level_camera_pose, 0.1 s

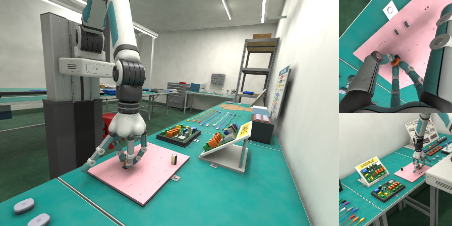R -107 250 421, 0 100 0, 87 0 -50, 19, tips 0 -17 147, 113 -37 129, 11 15 147, -10 14 147, -110 -36 132. Base. Camera 275, 2 22 98, 100 -9 0
R473562355500600500587500450019t500500500i500500500m500500500r500500500l500500500 B500500500

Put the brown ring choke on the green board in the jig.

R473562355500600500587500450009t500505500m496495500r503496500l497499497
